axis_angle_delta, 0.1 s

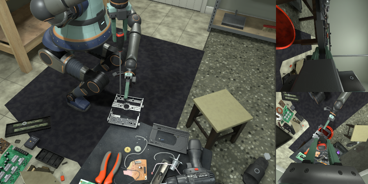R 418 -329 374, -1 0 -100, 74 68 -1, 30. L 442 -317 13, 32 -94 -16, 3 -16 99, 20. Camera 766 -1006 865, -24 64 -73, 92 39 4

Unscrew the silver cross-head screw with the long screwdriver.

right position: 0.1 0.2 -0.1; rotation: 0.02 0.01 1.00 26.0; gripper: 2.0
left position: 0.0 0.0 0.2; rotation: -0.98 0.13 -0.18 0.5; gripper: 0.0
